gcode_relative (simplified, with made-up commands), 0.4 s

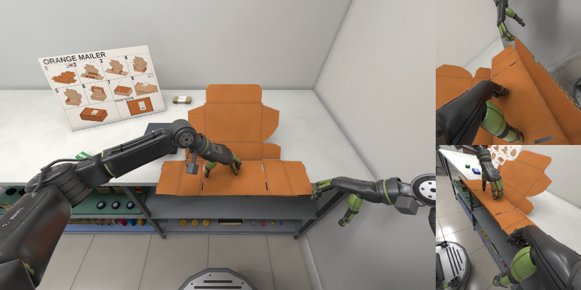R 319 -322 834, -20 31 -93, 85 52 -2, 73, tips 15 -3 125, 21 85 126, 4 85 125, -12 86 121, -28 90 109. L 451 -13 816, 2 -1 -100, -13 99 -1, 90, tips 15 5 125, 21 -100 126, 5 -101 125, -12 -104 122, -28 -102 103. Base. Head 0 47. Camera 99 -2 1338, 68 0 -73, 0 -100 0

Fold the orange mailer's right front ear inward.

T1 G91 G1 X41.4 Y53.2 Z2.0 A7.9 B3.7 C-11.7 S54.2
T1 M100 (thumb) 0.0 9.7 0.8
T1 M100 (index) -0.3 -4.4 0.0
T1 M100 (middle) 0.0 -2.9 0.1
T1 M100 (little) 0.4 -1.0 0.2
T2 G91 G1 X0.3 Y0.1 Z-0.2 A0.0 B0.0 C0.0 S94.6
